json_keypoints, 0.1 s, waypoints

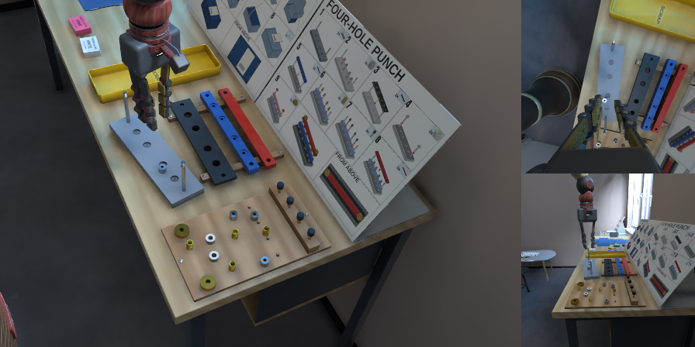R 541 314 145, 0 0 -100, 97 24 0, 25. Camera 264 -408 869, 39 52 -76, 85 -51 9
{"arm": {"points": [541.5, 313.7, 264.6, 519.2, 308.5, 144.6, 563.2, 319.2, 144.6]}}

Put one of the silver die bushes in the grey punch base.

{"arm": {"points": [534.8, 282.8, 204.6, 511.8, 280.2, 84.7, 556.8, 285.9, 84.5]}}
